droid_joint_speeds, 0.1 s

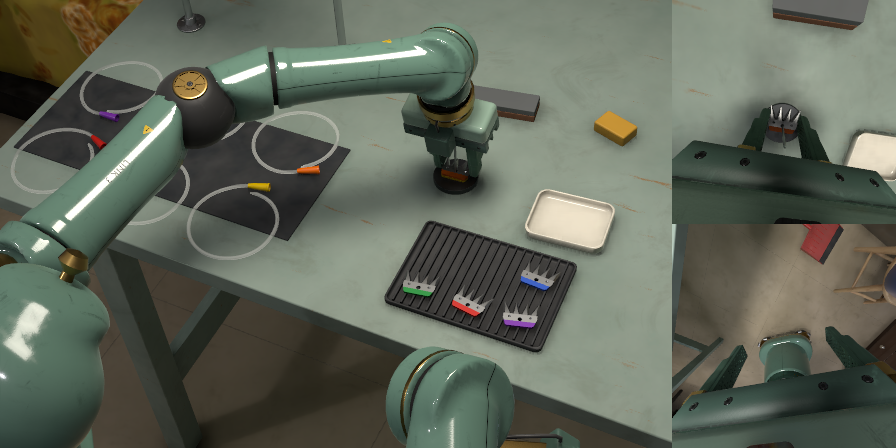R joints 141 28 -93 99 -104 117 -147, 535 -97 171, 0 0 -100, 0 -100 0, 110. L joints 125 45 -110 52 122 -94 85, 721 470 25, 14 15 -98, 76 -65 1, 39. Torso joints 86. Camera 418 -507 1062, 9 66 -74, 97 -24 -10

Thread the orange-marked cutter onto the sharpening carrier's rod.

[0.00, 0.00, 0.00, 0.00, 0.00, 0.00, 0.00, 0.00, -0.01, -0.03, -0.01, -0.08, 0.02, -0.02, 0.05, 0.56, 0.000]
